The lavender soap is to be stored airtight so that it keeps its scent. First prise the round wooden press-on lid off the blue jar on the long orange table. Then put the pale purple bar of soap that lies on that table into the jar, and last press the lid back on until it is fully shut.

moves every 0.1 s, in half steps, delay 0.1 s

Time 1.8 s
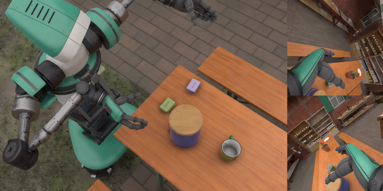C561 R473749372591536521521506402096t515488623i521606624m504606625r487607622l472604602e364757333 L537722451554524420429464440096t515512623i521394624m504394625r487393622l472396602e477751540

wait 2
L504506502504502500500
L512518506508504502500
L520532510514508504500
L528544512518512504500
L532556512524518506500
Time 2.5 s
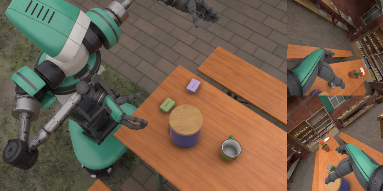C561 R474749372591536521521506402096t515488623i521606624m504606625r487607622l472604602e364757333 L540728453550533420426467441096t515512623i521394624m504394625r487393622l472396602e478755541

L532570508528522506500
L530580500530528506500
L526592490532536504500e504542500
L522598478534542504500
L514604464534548502500
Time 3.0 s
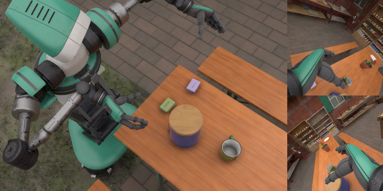C561 R474749372591536521521506402096t515488623i521606624m504606625r487607622l472604602e364757333 L546748453529554421415476453096t515512623i521394624m504394625r487393622l472396602e479764541

L505602450534554498500e504498496
L493602436534560494500
L483596426532564492500e486380492
L473586420528566488500
L469580424528566484500
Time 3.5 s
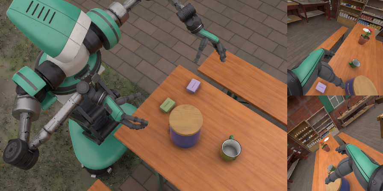C561 R474749372591536521521506402096t515488623i521606624m504606625r487607622l472604602e364757333 L544773437494575434401487495096t515512623i521394624m504394625r487393622l472396602e480759540

L465580422526564482500
L463558422520558482500
L465548432516552482500
L467536442514544484500
L469526454512534486500
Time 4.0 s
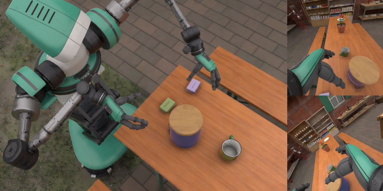C561 R474749372591536521521506402096t515488623i521606624m504606625r487607622l472604602e364757333 L535791420478589459410497544096t515512623i521394624m504394625r487393622l472396602e483739527

L476518466508526490500
L486510480504516494500
hold
hold
hold
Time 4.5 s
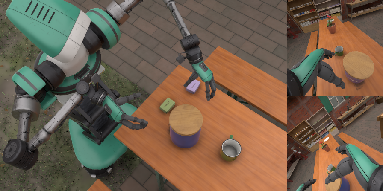C561 R474749372591536521521506402096t515488623i521606624m504606625r487607622l472604602e364757333 L531795414477592468418500558096t515512623i521394624m504394625r487393622l472396602e486737520

L498498500
hold
hold
L500500500
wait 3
L496500496
L494500494
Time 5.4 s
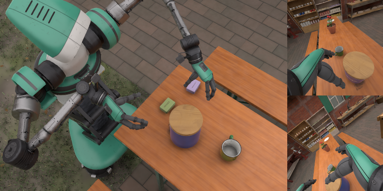C561 R474749372591536521521506402096t515488623i521606624m504606625r487607622l472604602e364757333 L531795414477592468418500558096t515512623i521394624m504394625r487393622l472396602e486737520

L496500496
hold
hold
R500502500e504512498 L500504500
R502516498e516546494 L500518500e506522500
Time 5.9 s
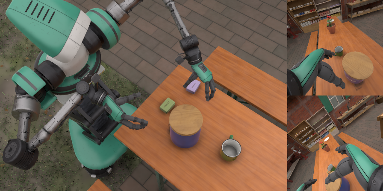C561 R474749372591536521521506402096t515488623i521606624m504606625r487607622l472604602e364757333 L531795413477592468418500558096t515512623i521394624m504394625r487393622l472396602e486736519

R502534498e528576492 L502536498e508544502
R502542498e532586490 L502542498e510554504
R502534500e530574492 L500532500e506550506
R498510504e522544498 Le502528508
Re512518500 L496496504
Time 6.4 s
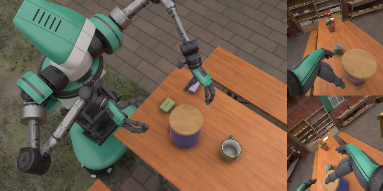C561 R474758372591536521521506402096t515488623i521606624m504606625r487607622l472604602e371775331 L531803413477592468418500557096t515512623i521394624m504394625r487393622l472396602e488747520

R494492504
hold
hold
R504504498498498500500t500501501i500499501m500498500r500498500l500499501 L502502498
R506508498494494500500t500505501i500495501m500495500r500495500l500497502 L502502498
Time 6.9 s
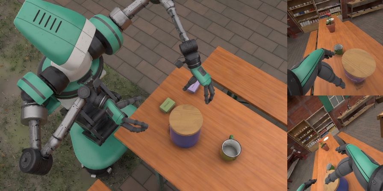C561 R473757372591536521521506402096t515488623i521606624m504606625r487607622l472604602e372775332 L530802414477592468418500557096t515512623i521394624m504394625r487393622l472396602e488747521

R506512498488490502500i500495501m500495500r500495500 L500502496
R508518498484488504500t500508501i500493501m500495500r500495500l500497501 L498502494
R512526496478482504500t500507500i500494500m500495500r500495500l500497502 L498504494
R518530496474478504500t500506500m500495500r500495500l500499501 L498504492
R518534494472476504500t500505500i500496500m500495500r500495500l500501500 L500506492
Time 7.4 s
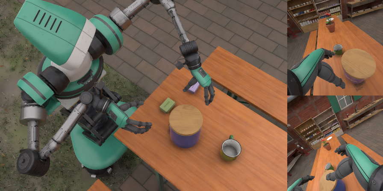C561 R476761372587541526532493406083t515498624i521595626m504598625r488598622l472600605e368777331 L530803412477592468418500558096t515512623i521394624m504394625r487393622l472396602e488747520

R520534496472476504500t500506500i500495500m500495500r500495500l500498501 L500504492
R520534496470476504500t500506500i500495500m500495500r500495500l500496502 L500504492
R520534496470476504500t500506500i500496500m500495500r500495500 L498504492
R518536494470476504500t500505500i500495500m500495500r500495500l501497501 L498506492
R518534496470474504500t500505500i500495500m500495500r500495500l501496502 L498506492
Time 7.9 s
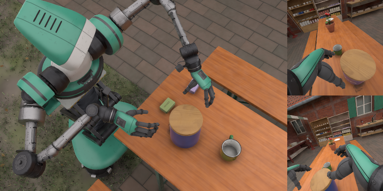C561 R481771371579552532551471419068t515506624i521589625m504590625r488590622l472596607e363780330 L530804410477592468418500558096t515512623i521394624m504394625r487393622l472396602e489746518

R520534496470474504500t500505500i500495500m500495500r500495500l500497501 L500504494
R520534496470476504500t500504500i500495500m500495500r500495500l500496502 L500504494
R520536496470476506500t500504500i500495500m500495500r500495500l500492501 L500504494
R520536498470476506500t500504500i500495500m500495500r500495500l500492501 L500504494500502500500
R522536498470476504500t500504500i500495500m500495500r500495500l500494500 L500504494
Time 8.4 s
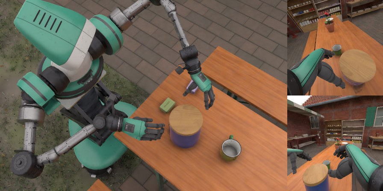C561 R486780370570564533569455443053t515513624i521581625m504583625r488582622l473587609e361781330 L530806408477592468418500558096t515512623i521394624m504394625r487393622l472396602e489745516

R522536498470476504500t500503500i500495500m500495500r500495500l500495500 L498504496
R522540496472474504500t500503500i500495500m500495500r500495500l500494500 L498504496
R524540496470474504500t500503500i500495500m500495500r500495500l500494500 L498504496
R526544496470476504500t500504500i500495500m500495500r500495500l500495500 L500504494
R528548498470476504500t500504500i500495500m500495500r500495500l500494500 L500504494
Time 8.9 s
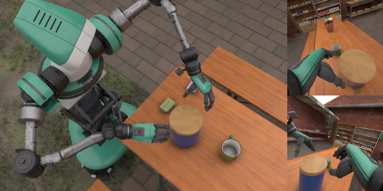C561 R492791369560574529580446473041t515518624i521573625m504575625r488575622l472578609e364778330 L530807407477592468419500558096t515512623i521394624m504394625r487393622l472396602e490745514

R528554496472476506500t500504500i500495500m500495500r500495500l500495500 L500504496
R530554496472478504500t500504500i500495500m500495500r500495500l500495500e536468506 L498504496
R528550496476482504500t500504500i500495500m500495500r500495500l500495500e538470508 L498504496
R524544496480484502500t500504500i500495500m500495500r500495500l500495500
R516534496486488502500t500504500i500495500m500495500r500495500l500495500 L500502498
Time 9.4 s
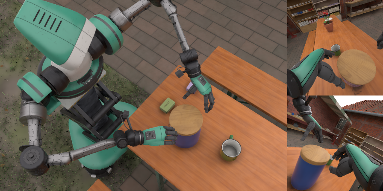C561 R499804368553582521584446502027t515524624i521565626m504567625r488567622l472569609e372772332 L530808406477592468419500558096t515512623i521394624m504394625r487393622l472396602e490744513

R512524496492494502500t500504500i500494500m500495500r500495500l500495500
Rt500505500i500494500m500495500r500495500l500495500 L500500498
R502504500498500500500t500505500i500495500m500495500r500495500l500495500
Rt500505500m500495500r500496500l500495500
Rt499505500
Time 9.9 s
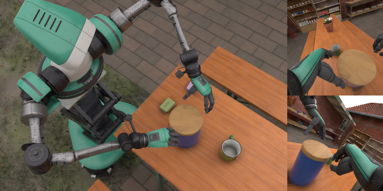C561 R501809367551584518584447509012t516531624i521557626m504559625r488559622l472561609e376770333 L530808405477592468419500558096t515512623i521394624m504394625r487393622l472396602e491744512

Rt499505500
Rt500503500
Rt501508497i500495498m500497499 L500498502
Rt500502500i501500500m499500500 L502498506
Ri500501500m500501500 L504498506
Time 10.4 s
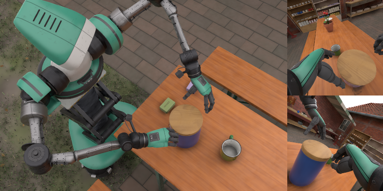C561 R501809367551584518584447509000t515539623i521553625m504555625r488557622l472559609e376770333 L530808406477592468419500558096t515512623i521394624m504394625r487393622l472396602e490744512

Rm500501500
hold
hold
R500510502504500498500 L498504500
R502522504508500494500 L498512498
R504542506514500490500 L496524496
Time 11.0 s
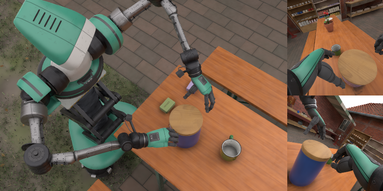C561 R501809368552583519584446508003t515537624i521556625m504556625r488557622l472559609e376771333 L531808406477592468419500558096t515512623i521394624m504394625r487393622l472396602e490745513

R506552506518500486500 L496530492
R508554510518500486500 L492530488
R512542514514500488500 L490524486
R514526522508500494500 L486516484
R516512524504500498500 L484508482500498500500
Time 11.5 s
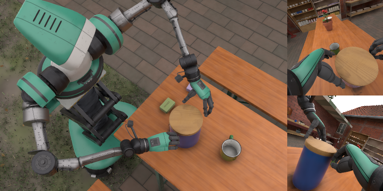C561 R504821370559575530578438501003t515537624i521556625m504556625r488557622l472559609e375790334 L529815404477592468419500558096t515512623i521394624m504394625r487393622l472396602e492744509

R514504522 L486502484
R512502522i501504502 L490502488
R510496522i501507503 L494502492500500500500t505497501
R508490520i501509503 L496502494t507496502
R506482518i502511504 L496502494t509494503i503504502
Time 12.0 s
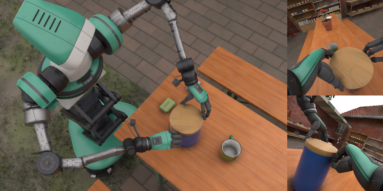C561 R506822373560574530578437499001t515537625i520549623m504556625r488557622l472559609e377795336 L527816401478592468418500558096t509516621i519391623m504394625r487393622l472396602e492742506

R504474516i502514504 L496502496t511493504
R504472514i502516505 L496502498t512491504i503505502
R502478512i502518505 L498502500t513489505
R498486506i503519505 L502502506t514489505i503506503
R492490498i503520505 L506500512t514488505i503507503
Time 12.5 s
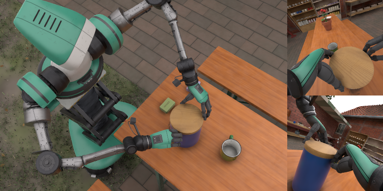C561 R506819373560574530578438499001t515536625i520548623m504556625r488557622l472559609e378792335 L527817401477592469419500558096t510517621i520391623m504394625r487393622l472396602e492743506

R488494494498498500500i503519505 L510500516t512487504i502508503
R486496490494498502500i502517504 L510498514t508488504i501508503
R490490490488498508500 L508496510t503490503
R494482494482500512500i501510502 L502494504i500504501
R502484504482500514500i501506501 L498494496t499498500i499498499
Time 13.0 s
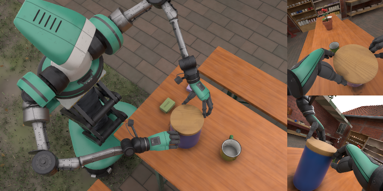C561 R504818370558577528579439502007t515537624i522563627m504556625r488557622l472559609e376787333 L529817404477592468419500558095t523506625i523399626m504394625r487393622l472396602e492744509

R508490514484500512500i500502500 L494496492t498500500i498495498
R514494522490498508500i500500499 L490498486t497501499
R516498528i500501500 L488498482t498502499i499497499
R514498526i501502501 L488498484t500501500
R512498524i501505502 L490498488t504499501
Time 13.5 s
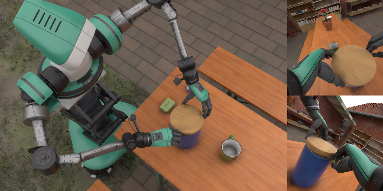C561 R505816371552584518584446508004t515537624i521557625m504556625r488557622l472559609e380779334 L528816402477592469419500558096t513510623i520394624m504394625r487393622l472396602e492743507

Lt508497502i502502501
L496498494t510495502
R504504518i502513504 Lt512494503i503504502
Ri503514504 Lt513494503i504505502
Ri503515504 Lt514493503
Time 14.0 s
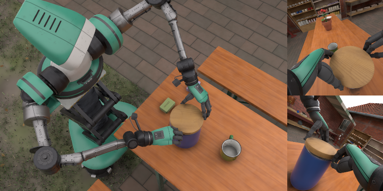C561 R506816372552583518584446508001t515537624i520551624m504556625r488557622l472559609e381780334 L527816401477592469419500558096t509514622i519391623m504394625r487393622l472396602e492742506

R504500518i503516504 Lt515492503i504506502
Ri503517504 Lt516491503
Ri503518505 L494496494t516491503i503506502
R504498520i503519505 L494494494t516490503i503506502
R504492520i504519505 L494488494t516489504i503507502
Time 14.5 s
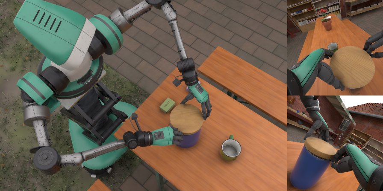C561 R506816372552583518584446507001t515537624i521552624m504556625r488557622l472559609e381780334 L527817401477592469419500558096t512515622i521392623m504394625r487393622l472396602e492743506

R504486520i504520504 L494482494
R502480520i504521504 L492476494t516488504i503509503
R502478520i504522504 L492476494t516486504i503512504
R504480520i504522504 L492478492t517486504i503514504
R504484520i504522504 L492484490t517485504
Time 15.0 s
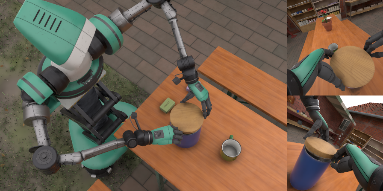C561 R506813372552584518584446508002t515537624i521553625m504556625r488557622l472559609e381778334 L527813402477592469419500558096t513516621i520392623m504394625r487393622l472396602e491742508

Lt516484504i504515504
Ri504522504 Lt516482505i504515504
Ri504523504 L490496490t516481505
Lt517480505
R504496520i504523504 Lt517480505i505515504
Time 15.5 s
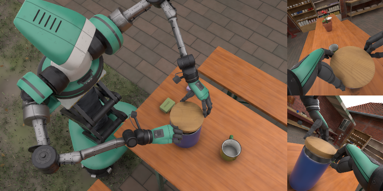C561 R506811372552584518584447507003t515537624i521554625m504556625r488557622l472559609e381777334 L527811402477592469418500558096t514516621i520394624m504394625r487393622l472396602e491742508

Ri503523504
Ri503524504e512486504 Lt517480505
Re514470504
Re516462506 Lt517480505
Ri504524504e514464506 L490496490
R500490518 L490490490t517480505i505516504
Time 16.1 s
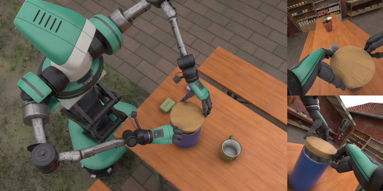C561 R506812372552584518584447507003t515537624i521555625m504556625r488557622l472559609e381772334 L528812402477592469418500558096t515516622i521393623m504394625r487393622l472396602e491742508

R496486518 L486486490
R484480514500494500500i505524503 L472480492500498500500t517479505
R468478512500492500500i505523503 L454480491500496500500t516478505e482466498
R446478507500490500500 L432482491500492500500e474454496
R430482505502488500500 L412486491500490498500t515478505e472452494
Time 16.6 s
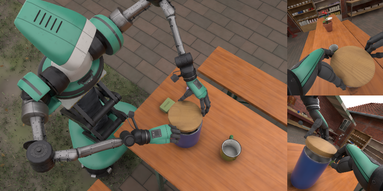C561 R501808371551584519584447509005t515537624i521558626m504556625r488557622l472559609e375764333 L523808402478592468417500556096t517515622i522392623m504394625r487393622l472396602e488738509

R418490503502486500500i505520503 L396492491500488498500t514477505e472454490
R412496503500484500500i504518502 L388498489500488500500e480466488
R408500503500484500500 L386502489500488500500i502517505e492484486
R408502503502484502500i504517502 L388502489500488500500t513476505e496486480
R410506505502484502500i504517503 L390506489500488500500e504492470
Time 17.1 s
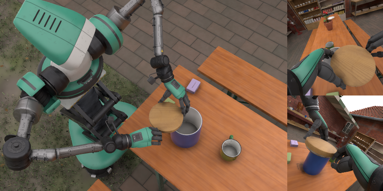C561 R479807368550584523582446517005t515537624i521559625m504556625r488557622l472559609e357750335 L498807401482592466412500548096t517514622i523392623m504394625r487393622l472396602e484732508

R412512503500484502500i504516503e434478513 L392514489500488500500i502517504e513498456
R420528505500486500500i504515503e432524497 L402530489500488502500t514475505i501517504e523512446
R432544505502488502500e440550491 L416544489498490500500e531522436
R452562509502490502500i503515503e464558488 L440562489t514475505e539542432
R470576512500492502500i503514504e486560486 L462574490498496500500e545560437
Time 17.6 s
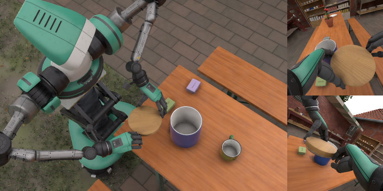C561 R461812365548584527581446524005t515537624i521559625m504556625r488557622l472559609e343752335 L476813400485592465408500540096t515513623i522392623m504394625r487393622l472396602e488734500

R486588514 L480586492t514475505i502517505e543572441
R496594514i503514503 L492592492e533568442
R500594514502496500500 L498594492i502517505e525558446
R500594514 L500594492
R500588516 L500588492t514479504
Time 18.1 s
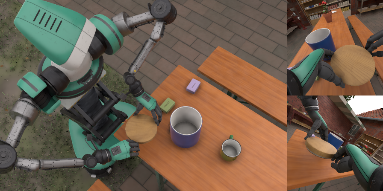C561 R457834365546584528581447526003t515537624i521555626m504556625r488557622l472559609e343769332 L472834399485592464408500539096t515511623i522392623m504394625r487393622l472396602e497750488

R502580516 L500580492
R502566516i503517503 L500564492t514481503
R502552516 L500550492i501517504
R502536516 L500534490t515482503
R502524516 L498524490
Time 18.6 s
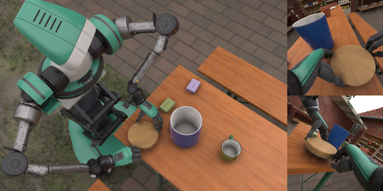C561 R457853365546584529581447527003t515537624i521555625m504556625r488557622l472559609e346782331 L472853400485592465408500539096t515511623i521393624m504394625r487393622l472396602e500761480

R502514514i503517503 L498512490
R500508514 L498508492
R502502516
Ri503517503 Lt514480504
hold
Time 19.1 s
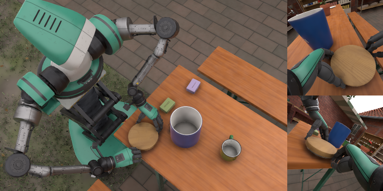C561 R457857365546584529581447526003t515537624i521556625m504556625r488557622l472559609e347785331 L472857400485592464408500539096t516512623i521395624m504394625r488393622l472396602e501764478

hold
R502498516 Lt513481504
Li503515504
Lt513482504
Li503514504
hold
R502500516 Lt512482504i502514503
R502504514
R500506510 L500500494
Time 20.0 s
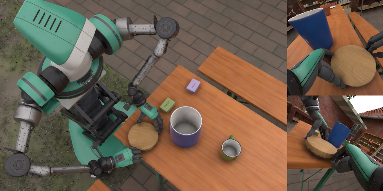C561 R457858365546584529580447526003t515537624i521556625m504556625r488557622l472559609e347785331 L472857400485592464408500539096t516513623i521395624m504394625r488393622l472396602e501764478

R498504506 L502498498
R496498498 L504492506i502515504
R492488490 L506482512t510482504i502513503
R490474484i502510502 L510466520502498500500i501513503
R490464482i501505501 L518454526506500498500t504487502i501510502
